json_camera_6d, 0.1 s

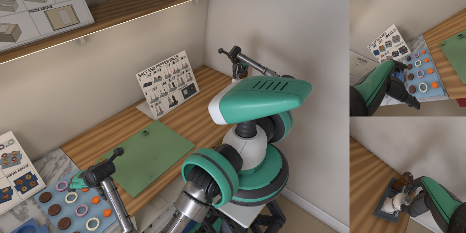R 389 -258 1600, 1 76 65, 68 -48 56, 34, tips 15 22 125, 24 71 125, 6 72 125, -10 40 66, -21 39 60. L -297 265 916, 0 76 65, 88 31 -36, 96, tips 15 12 123, 21 -106 124, 4 -106 125, -13 -107 122, -28 -104 102. Base. Camera 1037, 0 -76 -65
{"right": {"position": [0.389, -0.258, 1.600], "rotation": [-0.736, -0.436, 0.518, 0.677, -0.481, 0.558], "gripper": 0.034, "thumb": [0.015, 0.022, 0.125], "index": [0.024, 0.071, 0.125], "middle": [0.006, 0.072, 0.125], "ring": [-0.010, 0.040, 0.066], "little": [-0.021, 0.039, 0.060]}, "left": {"position": [-0.297, 0.265, 0.916], "rotation": [0.471, -0.578, 0.666, 0.882, 0.308, -0.357], "gripper": 0.096, "thumb": [0.015, 0.012, 0.123], "index": [0.021, -0.106, 0.124], "middle": [0.004, -0.106, 0.125], "ring": [-0.013, -0.107, 0.122], "little": [-0.028, -0.104, 0.102]}, "base": [0.000, 0.000, 0.000]}

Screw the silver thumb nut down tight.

{"right": {"position": [0.390, -0.257, 1.599], "rotation": [-0.951, -0.202, 0.236, 0.311, -0.617, 0.723], "gripper": 0.034, "thumb": [0.015, 0.022, 0.125], "index": [0.024, 0.071, 0.125], "middle": [0.006, 0.072, 0.125], "ring": [-0.010, 0.040, 0.066], "little": [-0.021, 0.039, 0.060]}, "left": {"position": [-0.297, 0.265, 0.915], "rotation": [0.472, -0.578, 0.666, 0.882, 0.309, -0.356], "gripper": 0.096, "thumb": [0.015, 0.012, 0.123], "index": [0.021, -0.106, 0.124], "middle": [0.004, -0.106, 0.125], "ring": [-0.013, -0.107, 0.122], "little": [-0.028, -0.104, 0.102]}, "base": [0.000, 0.000, 0.000]}
